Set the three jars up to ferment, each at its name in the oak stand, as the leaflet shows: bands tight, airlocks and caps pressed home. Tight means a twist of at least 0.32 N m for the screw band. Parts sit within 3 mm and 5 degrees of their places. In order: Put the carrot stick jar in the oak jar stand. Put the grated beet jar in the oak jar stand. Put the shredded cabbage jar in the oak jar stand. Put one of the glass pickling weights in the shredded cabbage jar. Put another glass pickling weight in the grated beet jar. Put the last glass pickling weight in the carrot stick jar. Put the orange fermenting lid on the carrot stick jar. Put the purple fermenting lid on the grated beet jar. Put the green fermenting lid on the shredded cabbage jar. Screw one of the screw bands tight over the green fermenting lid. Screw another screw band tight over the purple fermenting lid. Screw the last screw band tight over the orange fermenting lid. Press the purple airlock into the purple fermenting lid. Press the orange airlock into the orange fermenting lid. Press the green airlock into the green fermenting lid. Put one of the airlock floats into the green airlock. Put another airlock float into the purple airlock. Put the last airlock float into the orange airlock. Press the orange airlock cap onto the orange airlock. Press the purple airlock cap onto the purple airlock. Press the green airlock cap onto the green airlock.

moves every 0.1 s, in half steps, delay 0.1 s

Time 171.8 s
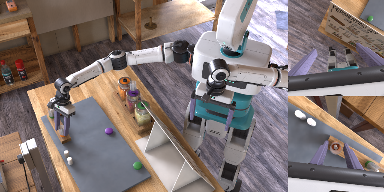C544 R394826534485597479420500560050e465758592 L560750479500600500409500542128e633701486

hold
R500500500500502500460
R500500500500502500460
R500500502500500500460
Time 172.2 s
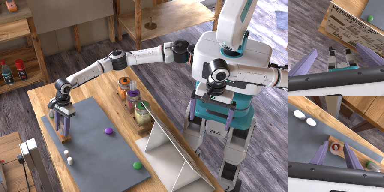C544 R394826534484597479421500561050e465758592 L560750479500600500409500542128e633701486

hold
R500500500500500500467
hold
R500492500
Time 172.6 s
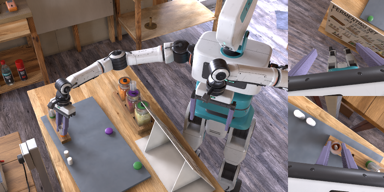C544 R394826534484597479421500561032e465758592 L560750479500600500409500542128e633701486

R500478500
R500468500
R500466500
R500474498
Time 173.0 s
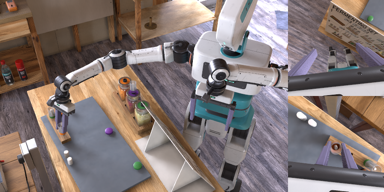C544 R394821535484597479421500561032e465757592 L560750479500600500409500542128e633701486

R500488498
R500498500
hold
hold
R511494511
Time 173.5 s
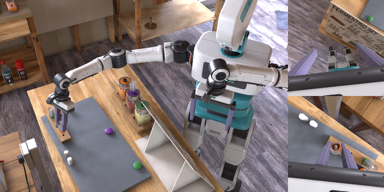C544 R394819534484597479421500561032e465756592 L560750479500600500409500542128e633701486

R527486526
R545476545
R563468560
R572466566
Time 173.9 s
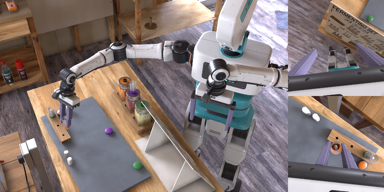C544 R401815541483596480421499561032e466754604 L560750479500600500409500542128e633701486

R574466569
R572468568
R572468566
R572466566
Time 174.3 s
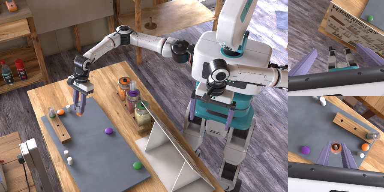C544 R416807556483596479421499561032e472746628 L560750479500600500409500542128e633701486

R572466568e552472575
R570466568e558474572
R570466566e562474566
R570466566e566480562
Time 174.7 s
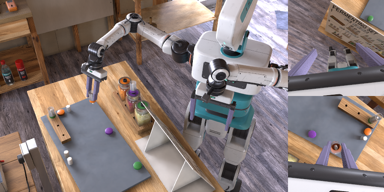C544 R432800571483596479421499561032e484738645 L560750479500600500409500542128e633701486

R570466566e573486560
R570466568e579486557
R570466568e583494553
R570468566e585500547
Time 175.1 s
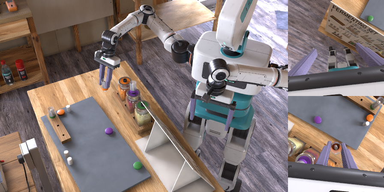C544 R448792586483596479421499561032e500734659 L560750479500600500409500542128e633701486

R572472566e590510543
R572484570e586546539
R570496568e576584533
R555504553e547596515
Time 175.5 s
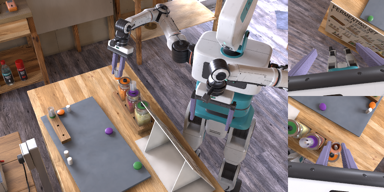C544 R463788601483596479421500561032e520739669 L560750479500600500409500542128e633701486

R534506536e510596499
R515504517e492564494
R504500506
hold
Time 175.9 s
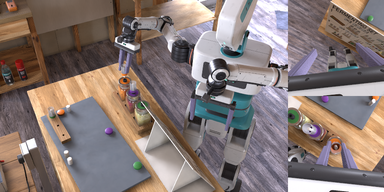C544 R470789607484596479421500561032e527757670 L560750479500600500409500542128e633701486

hold
hold
Re490522495
Re479542489
Re473548484
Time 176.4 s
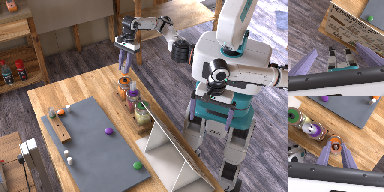C544 R470788607484597479421500561032e525759670 L560750479500600500409500542128e633701486

Re473546482
Re473544480
R500504498e479536483
R500512498e489526487
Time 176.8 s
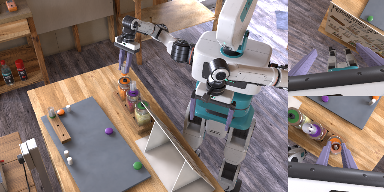C544 R470788607484596479421500561032e520770666 L560750479500600500409500542128e633700486

R500518498e500518494
R500522500e510514499
R500530500e518514501
R500536500e524516501
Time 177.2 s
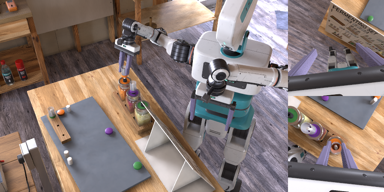C544 R470792607484597480421500561032e519774664 L560750479500600500409500542128e633701486

R498534500e516528493
R498526500e501544480
R498520500e495538480
Re501522490
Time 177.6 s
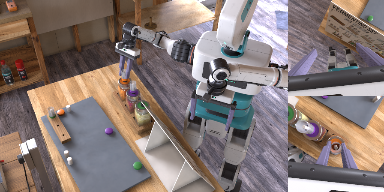C544 R470797607484596479421500561032e522780662 L561750479500600500409500542128e633700486

hold
hold
hold
R498514502
R498508502e510488509
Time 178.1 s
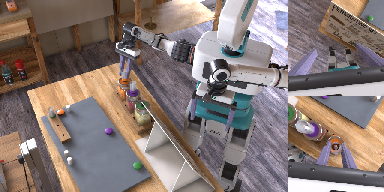C544 R470797607484596479421500561032e520782661 L561750479500600500409500542128e633701486

R498504502e511480515
R498498500e507480512
hold
hold
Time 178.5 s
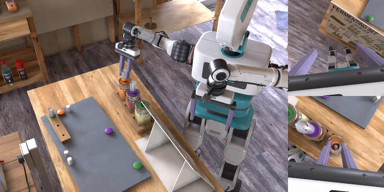C544 R470797607484597479421500561032e522779663 L560750479500600500409500542128e633701486

R500498502
hold
R500498500500500500516
hold
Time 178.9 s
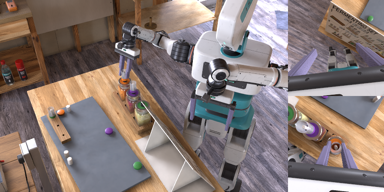C544 R470797607484597479421500561032e522779663 L560750479500600500409500542128e633700486

hold
hold
hold
hold
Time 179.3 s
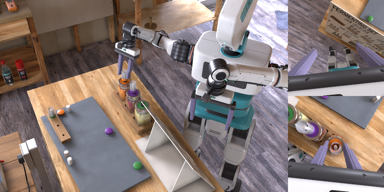C544 R470797607484597479421500561048e522778663 L560750479500600500409500542128e633700486

R500498500
R500484500e497478510
R500466500e495454518
R500446500e491436519
R498432500e491424519
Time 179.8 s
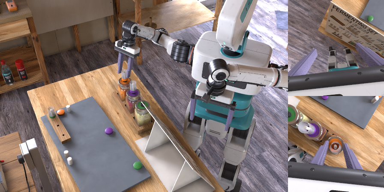C544 R470793607484597479421500561048e521773665 L560750479500600500409500542128e633701486

R488442495500506502500e487424511
R473464486500510502500e486438507
R451494479498514500500e480450501
R430516472498516502510
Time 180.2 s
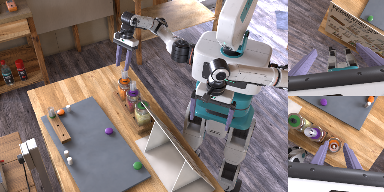C544 R467781606483596480423499564048e518758668 L560750479500600500409500542128e633701486

R416528467498516502500
R410532465498518502500
R408534462498520504500
R406534462498518504500e440494464
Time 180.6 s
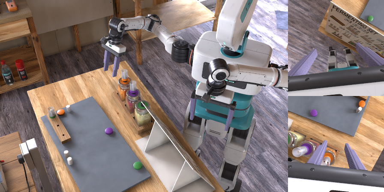C544 R450786599481596481432501573058e507751664 L560750479500600500409500542128e633701486

R406532462498518504500e438496460
R406532462500518506500e442494458
R406534462500520506500
R406532462498520504500
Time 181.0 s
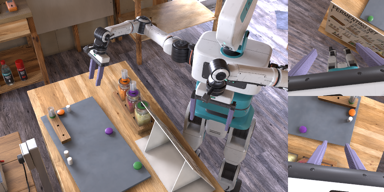C544 R430794590477596483442500582058e494749655 L560750479500600500409500542128e633701486

R406534464498518504500
R406534464500518504500
R406532462500518506500
R406532462500518506500
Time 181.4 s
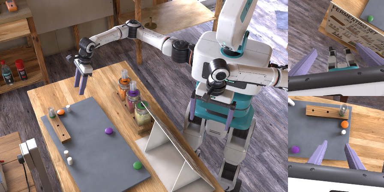C544 R409801582474595486455501589058e481748643 L560750479500600500409500542128e633701486

R406532464500520506500
R406534464500520504500
R410532465500518504500
R416528467500516506500
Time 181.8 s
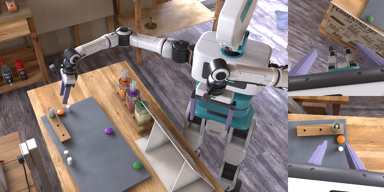C544 R389808574470595489468500595058e471748624 L560750479500600500409500542128e633701486

R429522474500514506500
R449516481500510504500
R471508490
hold
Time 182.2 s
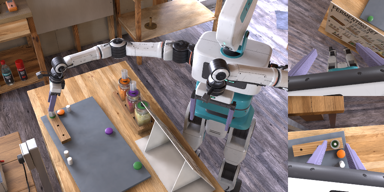C544 R374814568468594492477501597058e465750603 L560750479500600500409500542128e633701486

hold
hold
R500512498500502502492
R502526498
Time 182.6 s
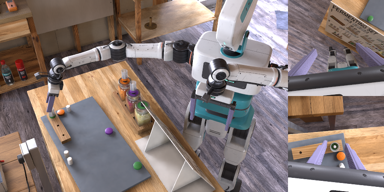C544 R373814568467594492478500597058e465750601 L560750479500600500409500542128e633701486

R502542500
R500552500
R500544498
R500526500
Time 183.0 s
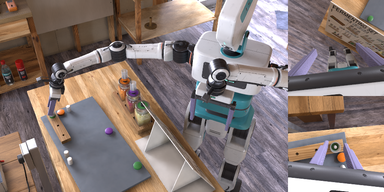C544 R373822567466594493479500598050e465753601 L560750479500600500409500542128e633701486

R500510502
hold
hold
R500500498500500500460
R500500500500500500460
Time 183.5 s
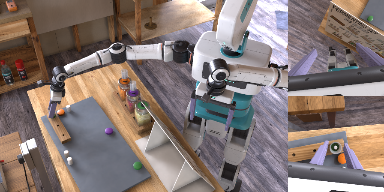C544 R373826567466594492479500598050e465754601 L560750479500600500409500542128e633701486

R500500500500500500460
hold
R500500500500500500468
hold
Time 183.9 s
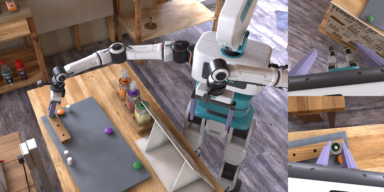C544 R373826567466594492478500598032e465754601 L560750479500600500409500542128e633701486

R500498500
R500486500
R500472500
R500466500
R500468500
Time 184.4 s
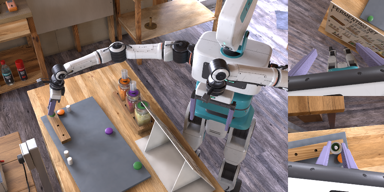C544 R373822567466594492478500598032e465753602 L560750479500600500409500542128e633701486

R500482500
R500494500
hold
hold
R520494497500490500500e500488532
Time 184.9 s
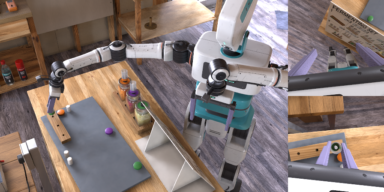C544 R373819567466594492478500598032e465752602 L560750479500600500409500542128e633701486

R542486497500482500500
R566480496500472500500
R582476495500464498500
R591472491500462498500
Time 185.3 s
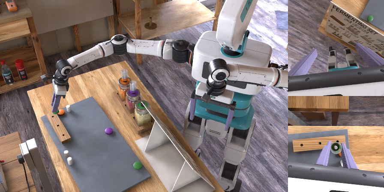C544 R382816567467594489466499594032e467749615 L560750479500600500409500542128e633700486

R593472492500462496500
R593472492500462496500
R593472494498462498500e529498558
R593472494498460498500e531502554
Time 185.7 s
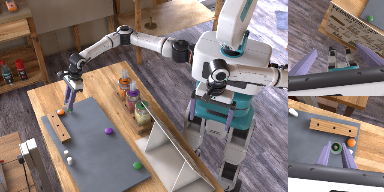C544 R401810565472594480441499581032e474747631 L560750479500600500409500542128e633700486

R593472494500460498500e527504544
R593472494500462498500
R593472494500462498500
R593472494500460498500
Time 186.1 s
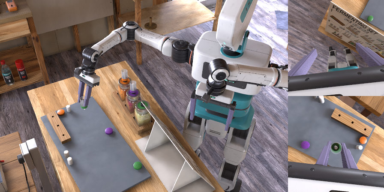C544 R421804564478594473421499561032e481747642 L560750479500600500409500542128e633701486

R593472494500460498500
R593472494500462498500e519508525
R593472494500462498500
R592472496500460498500
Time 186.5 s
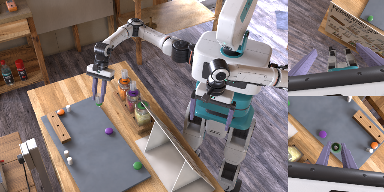C544 R442798562487594468407499536032e486748649 L560750479500600500409500542128e633701486

R592472496500460498500
R592472496500462498500
R592472496500462498500e506510504
R592474496500460498500e502512502
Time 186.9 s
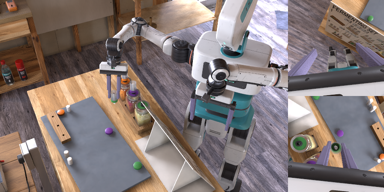C544 R462792561497594466400499508032e490748652 L560750479500600500409500542128e633701486

R594480496500460498500e500508500
R594490496502460498500e496506500
R592498497500462500500e498506496
R576502499500468498500
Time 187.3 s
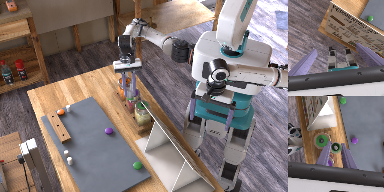C544 R482788560507594467402499478032e490750652 L560750479500600500409500542128e633701486

R556502497500478498500
R530502498500488498500
hold
R500500500
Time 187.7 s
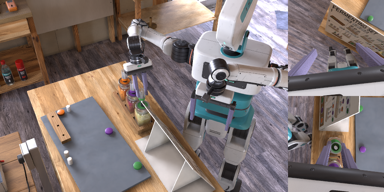C544 R495789560513594469408500462032e490751652 L560750479500600500409500542128e633701486

hold
R500502500
R502508498
R502514498
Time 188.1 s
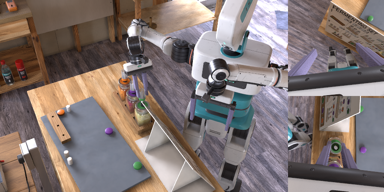C544 R495789560513594468408500462032e490751652 L560750479500600500409500542128e633701486

R500520500
R500524500
R500532500
R498538500
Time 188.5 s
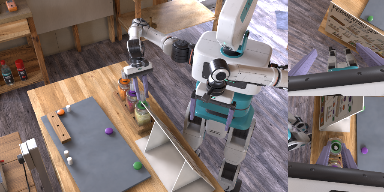C544 R495794559513594468408500462032e491751653 L560750479500600500409500542128e633701486

R498532502
R498528502
R498530502
hold
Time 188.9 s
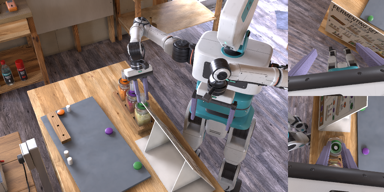C544 R496797559513593467408500462032e493750654 L561750479500600500409500542128e633700486

hold
hold
R498518502
R498510502
R498504502e494506496
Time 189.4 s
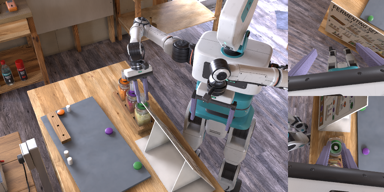C544 R496797559513593467408500462032e493750655 L561750479500600500409500542128e633701486

R498498502
hold
hold
hold
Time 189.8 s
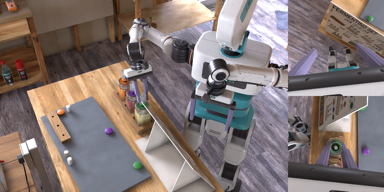C544 R495797559514594467408500462032e493751654 L560750479500600500409500542128e633701486

R498498502502500502516
hold
hold
hold
hold
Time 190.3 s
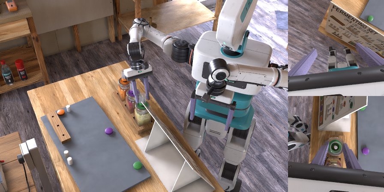C544 R495797560513594468408500462048e493751654 L560750479500600500409500542128e633700486

hold
R502492500
R502476502
R500456500
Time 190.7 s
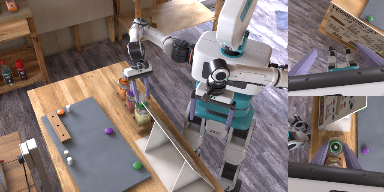C544 R495795560513594468408499462048e492751654 L560750479500600500409500542128e633700486

R500436500
R494434496502504500500
R481450487502514500500
R462476472502522498500
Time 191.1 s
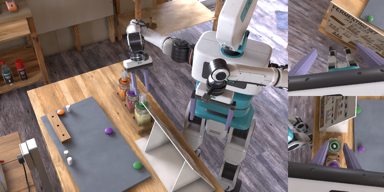C544 R494782559511594468407499464048e488750650 L560750479500600500409500542128e633700486

R440502456502526500500
R427524446502528500488e466492460
R419538441502530500500e466496458
R415544439502532502500
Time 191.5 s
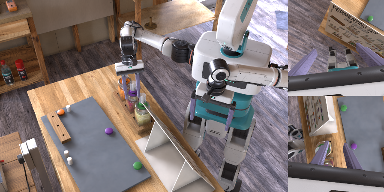C544 R481784549506595468401501484048e480748642 L560750479500600500409500542128e633701486

R415546439502532502500
R417548441500532502500
R415548441500534502500
R415548441502534502500
